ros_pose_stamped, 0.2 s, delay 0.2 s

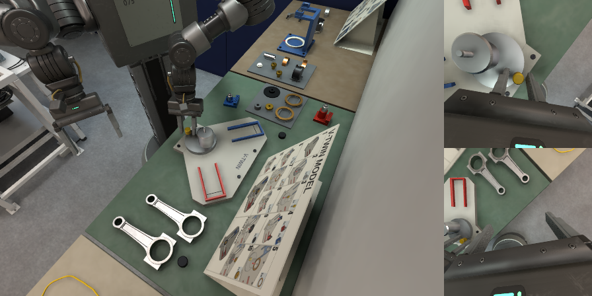R 453 -336 198, 40 -3 -91, -8 -100 0, 110. L 441 -69 54, 22 -20 -96, -67 -75 0, 36. Base. Camera 984 -255 705, -51 31 -81, 55 84 -3
right_pose: {position: {x: 0.4527, y: -0.3356, z: 0.1983}, orientation: {x: 0.977, y: -0.042, z: 0.207, w: 0.009}}
right_gripper: {position: 0.1100}
left_pose: {position: {x: 0.4410, y: -0.0687, z: 0.0543}, orientation: {x: 0.924, y: -0.353, z: 0.139, w: 0.053}}
left_gripper: {position: 0.0356}
base: {forward: 0.0000, left: 0.0000, turn_left: 0.000}

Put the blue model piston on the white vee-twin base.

right_pose: {position: {x: 0.4528, y: -0.3354, z: 0.1985}, orientation: {x: 0.977, y: -0.042, z: 0.207, w: 0.009}}
left_pose: {position: {x: 0.4407, y: -0.0676, z: 0.0731}, orientation: {x: 0.924, y: -0.353, z: 0.139, w: 0.053}}
left_gripper: {position: 0.0355}
